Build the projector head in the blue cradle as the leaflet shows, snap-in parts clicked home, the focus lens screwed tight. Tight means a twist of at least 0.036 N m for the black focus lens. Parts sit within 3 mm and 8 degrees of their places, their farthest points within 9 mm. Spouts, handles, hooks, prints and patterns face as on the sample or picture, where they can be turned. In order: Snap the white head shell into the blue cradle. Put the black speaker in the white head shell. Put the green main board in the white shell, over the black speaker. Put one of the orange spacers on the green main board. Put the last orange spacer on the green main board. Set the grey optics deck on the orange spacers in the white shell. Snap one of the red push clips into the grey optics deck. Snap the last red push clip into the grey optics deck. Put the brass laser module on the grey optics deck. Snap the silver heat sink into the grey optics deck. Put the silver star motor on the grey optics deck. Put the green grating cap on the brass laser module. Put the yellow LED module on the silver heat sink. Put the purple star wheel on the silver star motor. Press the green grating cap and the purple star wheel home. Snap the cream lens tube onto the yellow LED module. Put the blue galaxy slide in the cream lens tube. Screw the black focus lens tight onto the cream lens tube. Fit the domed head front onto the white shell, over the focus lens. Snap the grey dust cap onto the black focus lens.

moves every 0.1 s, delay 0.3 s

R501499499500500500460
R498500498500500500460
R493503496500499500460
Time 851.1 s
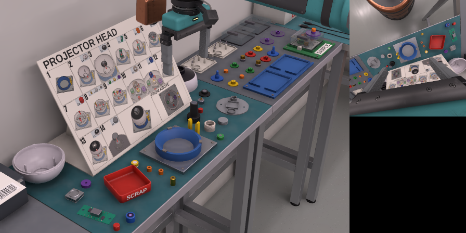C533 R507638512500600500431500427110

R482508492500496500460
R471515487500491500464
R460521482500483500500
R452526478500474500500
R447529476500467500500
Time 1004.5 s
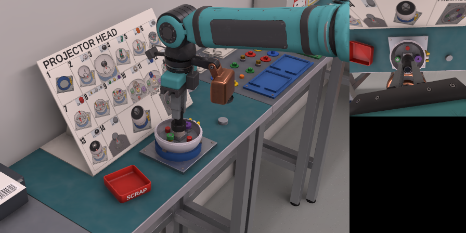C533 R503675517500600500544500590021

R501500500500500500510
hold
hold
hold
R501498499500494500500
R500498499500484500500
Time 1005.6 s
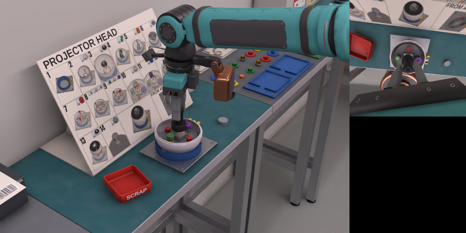C533 R503675517500600500514500599031

R501499499500436500500
R501498499501436500500
R501498499501436500500
R501498499501435500500
R501499500500435500500
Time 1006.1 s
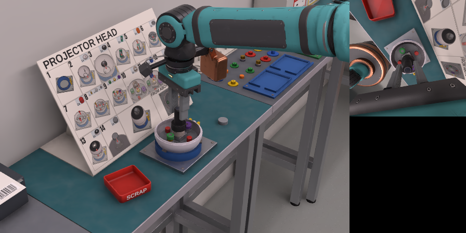C533 R503675517500600500434500575031

R501499500500436500500
R501499500500436500500
R501499499500436501500
R501499499500436501500
R501498499500436500500
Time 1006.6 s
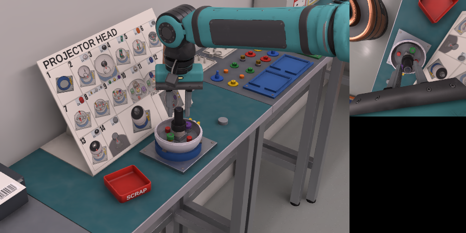C533 R503675517500600500401501487031

R500498500500436500500
R500498500500435500500
R501499500500436500500
R501499499500436500500
R501499499500436500500
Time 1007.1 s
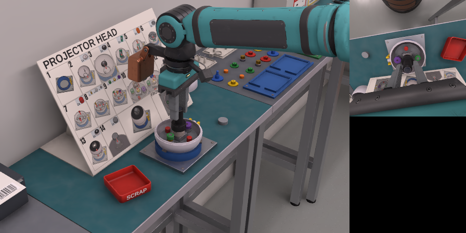C533 R503675517500600500455500411031

R501499500500435500500
R501499500500435500500
R501499500500436500500
R501498499500436500500
R501498499500436499500
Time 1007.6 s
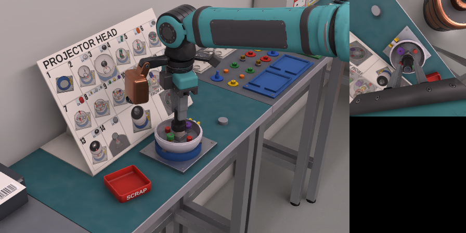C533 R503675517500600501549501413031

R501498499500436499500
R500499500500436499500
R500499500500436500500
R500499500500441500500
R501499499500452500500
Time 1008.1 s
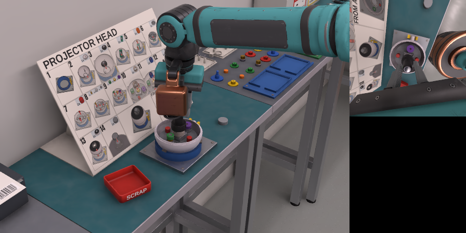C533 R503675517500600501600500492031

R501499499500467499500
R501499499500483500500
hold
R501499500500499500500
R501499500500500500489
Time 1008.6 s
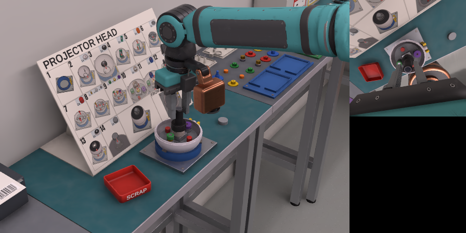C533 R503675517500600500579500562031

hold
hold
R501499499500501500497
hold
hold
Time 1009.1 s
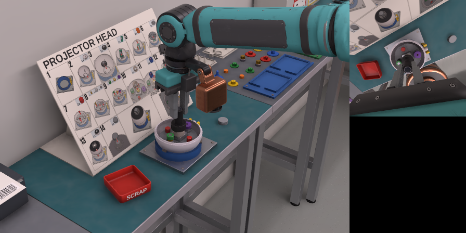C533 R503675517500600500577500564022

R501499500500506500500
R501499500500516500500
R501499500500531500500
R501499499500547500500
R501499499500558500500
R501499499500563500500
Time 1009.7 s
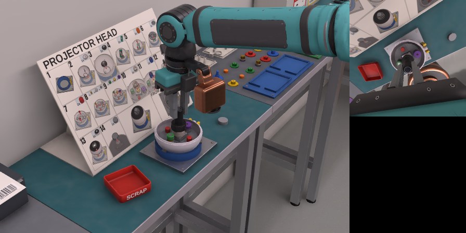C533 R503675517500600500584500555021

R501499499500564500500
R501499499500564500500
R501499499500564500500
R501499500500564501500
R501499500500564501500
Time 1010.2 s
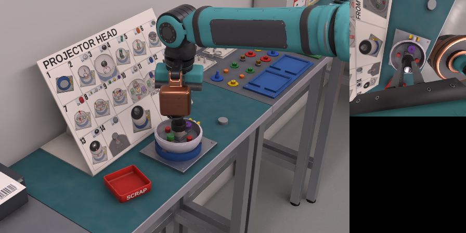C533 R503675517500600500598500480021

R501499500500564501500
R500499499499565500500
R500499499500565500500
R500499499500564500500
R501499499500564500500
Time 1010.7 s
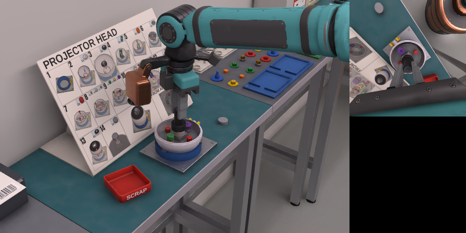C533 R503675517500600500538500408021

R501499499500564501500
R501499499500564501500
R501499499500564500500
R501499500500564500500
R500500500500565500500
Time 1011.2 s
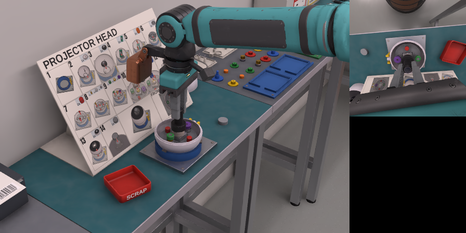C533 R503675517500600500445500417021

R500500500500565500500
R500500499500564500500
R501500499500564500500
R501500499500564500500
R501500499500564500500
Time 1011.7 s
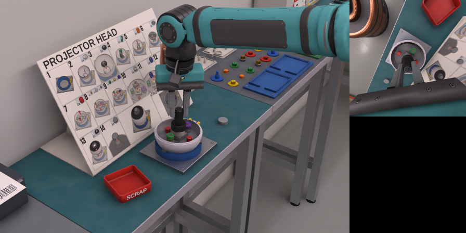C533 R503675517500600500400500500021

R501500500500564500500
R501500500500564500500
R501500500500565500500
R501500499500565500500
R501500499500559500500
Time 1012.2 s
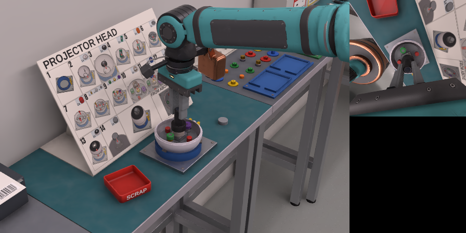C533 R503675517500600500443500582021

R501500499500548500500
R501500499499532500500
R501500500499517500500
hold
hold
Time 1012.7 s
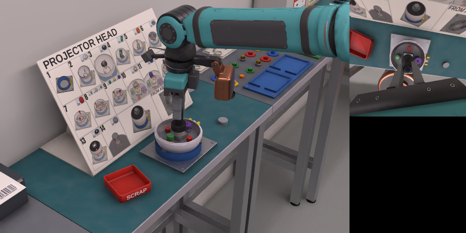C533 R503676517500600501536500593021

hold
R500500499500499500509
hold
hold
hold
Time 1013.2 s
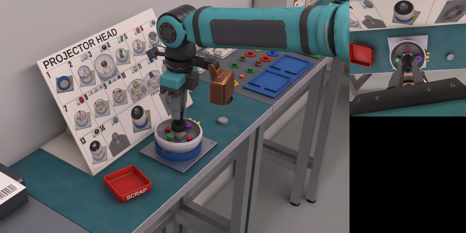C533 R503676517500600500545500589021

R501498500501498500500
R501498500501489500500
R501499499500477500500
R501499499500460500500
R501499499500447500500
R501498500500439500500
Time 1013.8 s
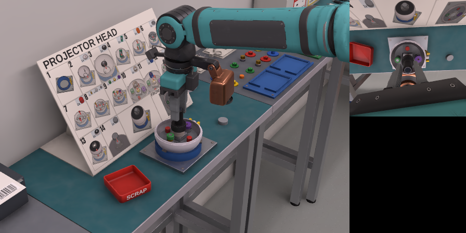C533 R503676517500600500539500592030

R501498500500436500500
R501499500500436500500
R501499499501436500500
R501499499501436500500
R501499499500435500500
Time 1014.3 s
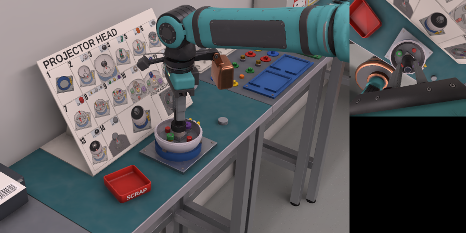C533 R503676517500600500468500595030

R501499500500435500500
R500499500500436500500
R501498499500436501500
R501498499500436501500
R501498499500436501500
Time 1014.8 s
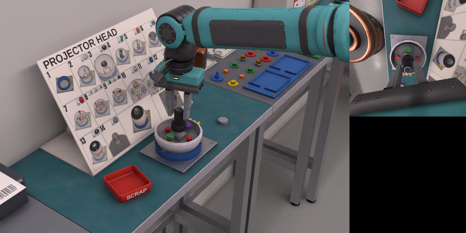C533 R503676517501600500403501526030

R501499500500436500500
R501499500500436500500
R501499500500435500500
R501499499500435500500
R501499499500436500500
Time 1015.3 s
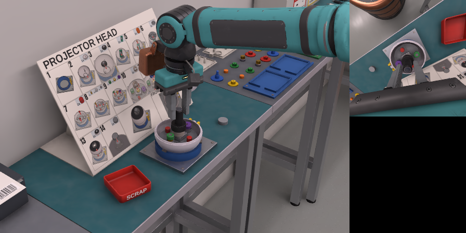C533 R503676517500600500424500435030

R500499499500436500500
R500498500500436500500
R501498500500436500500
R501498500500436500500
R501499500499436500500
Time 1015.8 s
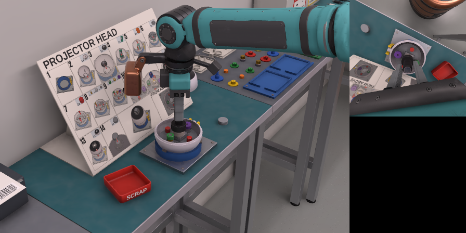C533 R503676517500600500512500401030

R501499500499435500500
R501499500500436500500
R501499499500436500500
R501498499500436500500
R500499499500437499500
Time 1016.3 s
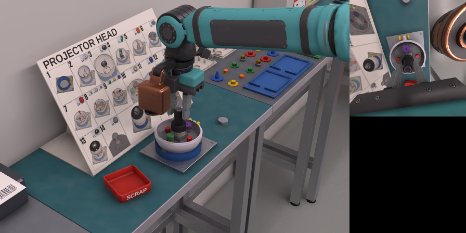C533 R503676517500600500589500455030

R500499500500446500500
R500499500500459500500
R501499500500476500500
hold
R501499499
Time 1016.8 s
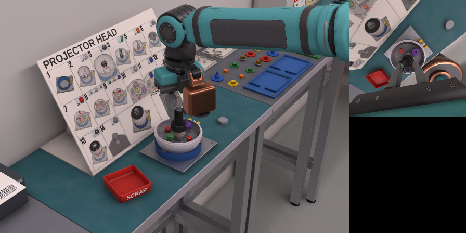C533 R503676517500600500589500546030

R501499499501500500489
hold
hold
hold
R501498500500502500497
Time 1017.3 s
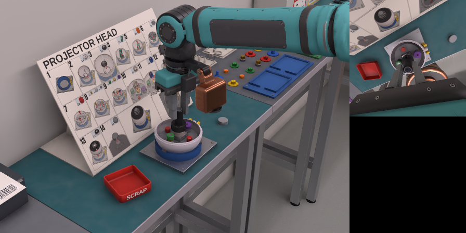C533 R503676517500600500577500564021

R501499500500511500500
R501499499500523500500
R501499499500540500500
R501499499500553500500
R501499499500561500500
R501499499500563501500
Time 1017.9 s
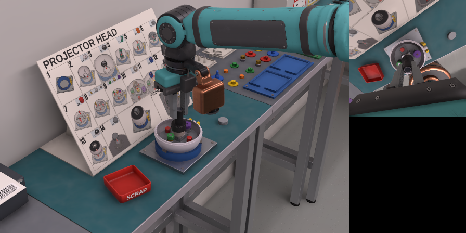C533 R503676517500600500584500554021

R501499499500564501500
R501499500499564501500
R501499500499565500500
R500499500499565500500
R500499499500564500500
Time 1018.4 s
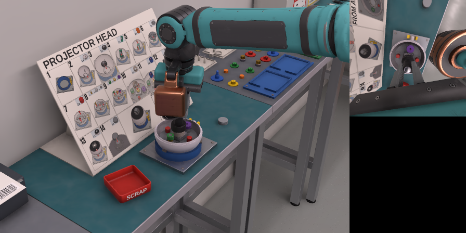C533 R503676517500600501596500471021

R501499499501564500500
R501499499501564500500
R501499499500564501500
R501499500500564501500
R501499499500564501500
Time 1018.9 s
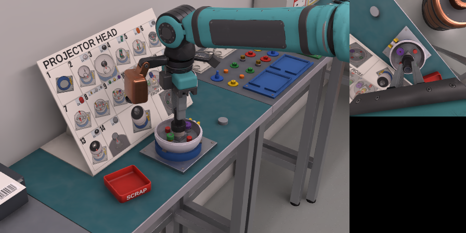C533 R503676517500600500529500404021

R500499499500565500500
R500499499500565500500
R500499500500564500500
R501499500500564500500
R501499499500564500500
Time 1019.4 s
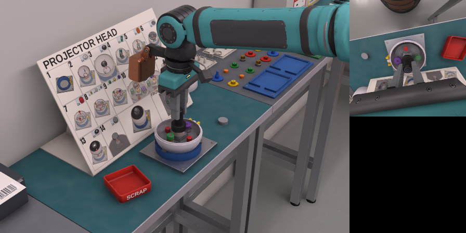C533 R503676517500600500437500422021

R501500499500564500500
R501500499500564500500
R501500500500564500500
R501500500500565500500
R501500500500565500500
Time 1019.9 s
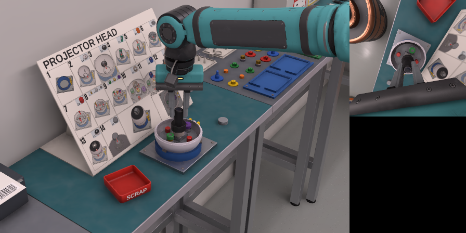C533 R503676517500600500400500509021

R500500499500565500500
R500500499500564500500
R501500499500564500500
R501500499500562500500
R501500500499553500500
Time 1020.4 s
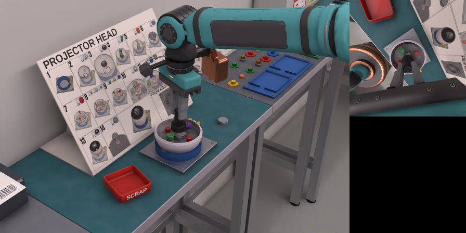C533 R503676517499600500452500588021

R501500500499541500500
R501500500499524500500
R501500499500511500500
hold
hold
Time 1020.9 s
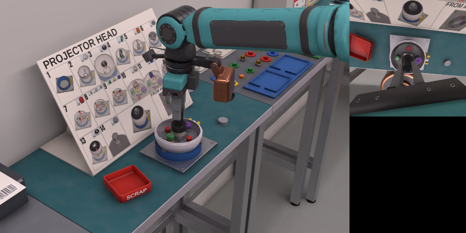C533 R503676517500600500535500593021

hold
R501500499500500500509
hold
hold
hold
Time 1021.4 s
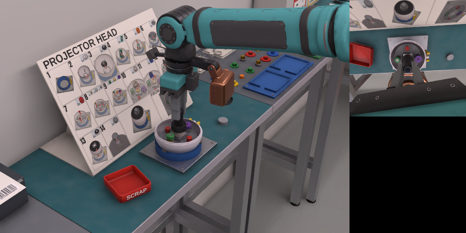C533 R503676517500600500545500589021

R501498500500494500500
R500498500500484500500
R500498500500470500500
R500499499500456500500
R501499499500446500500
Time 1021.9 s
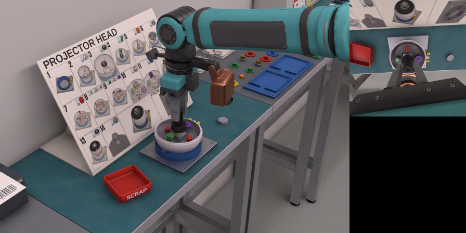C533 R503676517500600500542500591030

R501499499500441500500
R501499500500440500500
R501498500500439500500
R501498500501439500500
R501498499501439500500
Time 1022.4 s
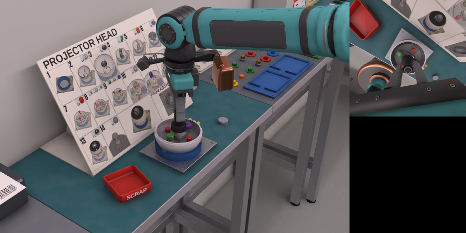C533 R503676517500600500472500596030

R501499499500440501500
R501499499500440500500
R501499500500440500500
R501499500500440500500
R501498500500440501500
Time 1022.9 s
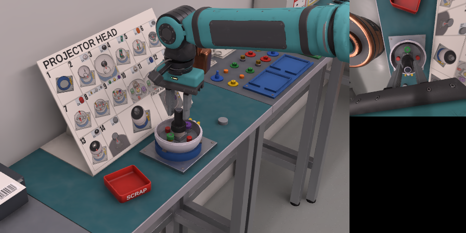C533 R503676517500600500407500536030

R501498499500440501500
R501498499500445501500
R500499499500455500500
R500499500500469500500
R501499500500484500500
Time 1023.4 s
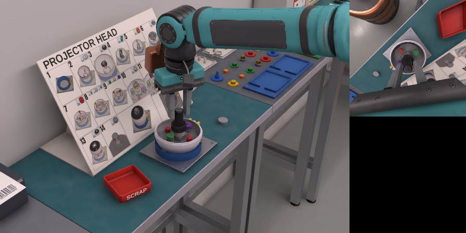C533 R503676517500600500414500448030

hold
hold
R500499499500500500489
hold
hold
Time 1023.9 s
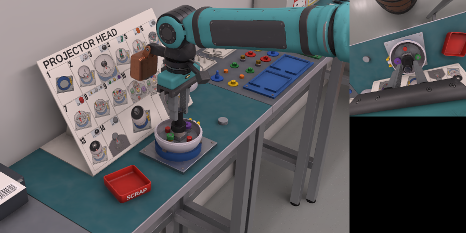C533 R503676517500600500438500421030

hold
R501499500500506501497
R501499500500517501500
R501499500500532500500
R501499499500548500500
R501499499500559500500
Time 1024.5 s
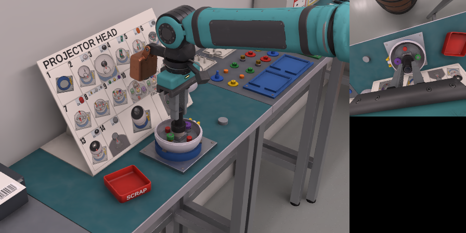C533 R503676517500600500437500422021

R501499499500564500500
R501500499500565500500
R500500500500565500500
R500500500500565500500
R500500500500565500500
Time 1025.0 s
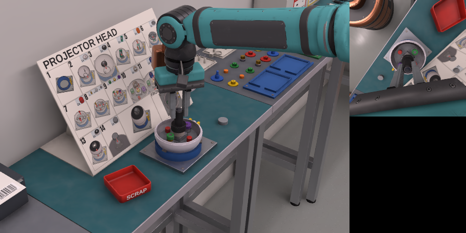C533 R503676517500600500402500481021

R501500500500565500500
R501500499500565500500
R501500499500560500500
R501500499500549500500
R501500499500534500500
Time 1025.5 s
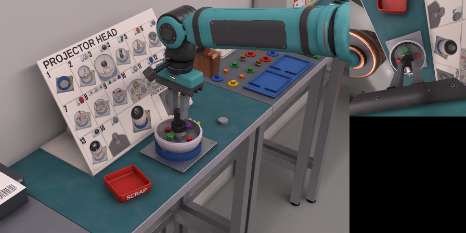C533 R503676517500600500430500571022

hold
R501500499499507500500
hold
hold
hold
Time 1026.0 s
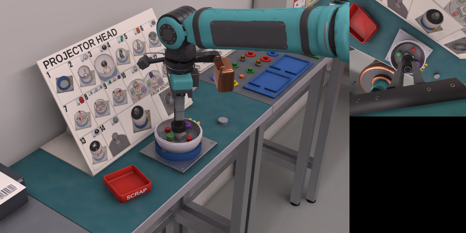C533 R503676517500600501489499599022

R501500499500500500509
hold
hold
hold
R501495500
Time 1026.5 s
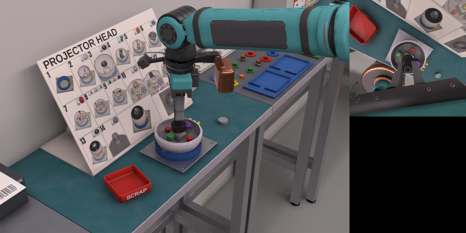C533 R503676517500600500490500600030

R501490500
R501481501
R501472502
R502466506
R505465513
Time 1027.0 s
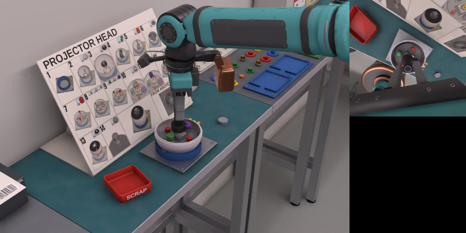C533 R503675517500600500490500600030

R508470522500500500523
R510477531500500501500
R512486539
R515494547500500502500
R517501553
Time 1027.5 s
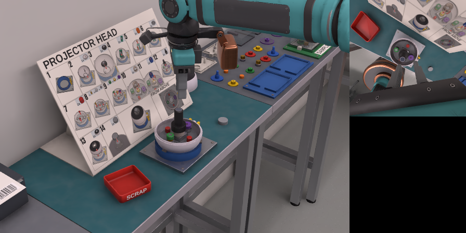C533 R505661522500600500490500600041

R518505557500500502500
R518508560
R518510561500500502500
R519510561
R519510561501500502500
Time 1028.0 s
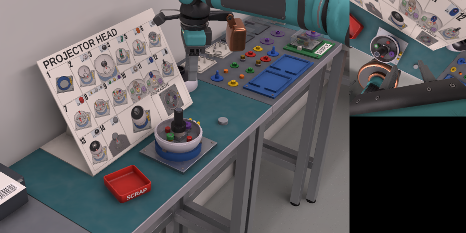C533 R511660544497600499490501600053

R518510561501500502500
R517510560
R513510558500501502500
R507508554
R498507549
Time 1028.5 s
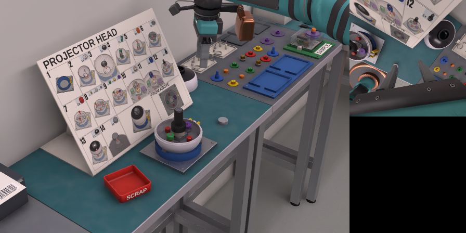C533 R520665571494600499490500599053

R489505542501500501500
R478504535
R468502528501500502500
R462506522
R463512517500500502500
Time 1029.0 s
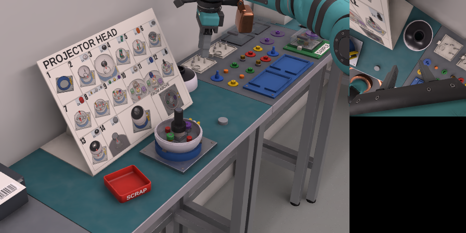C533 R520669593492600499490501600053

R469521512
R478529508
R487531504
R494526501
R497516500
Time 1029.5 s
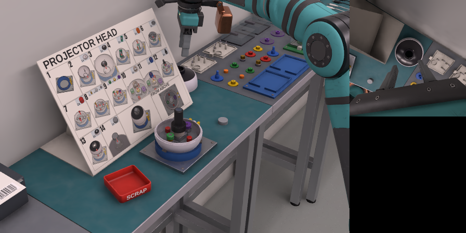C533 R506675603490600499490500600053

hold
R500501499
hold
hold
hold
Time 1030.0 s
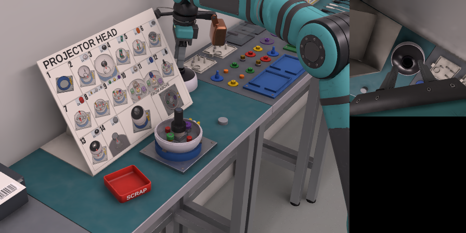C533 R503684604490599499490500600053

hold
R500498498
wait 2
R500502498
R500507498
R500512498
R500514498
R500513498
R500511498
R500506499
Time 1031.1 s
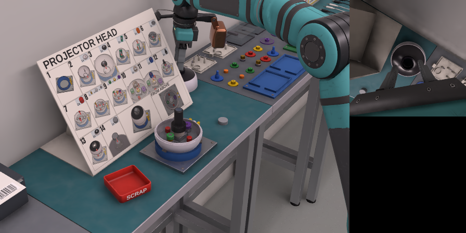C533 R503686604490599499490500600053

R500502499
hold
R500499499500500500460
R500499499500500500460
R500499499500500500460
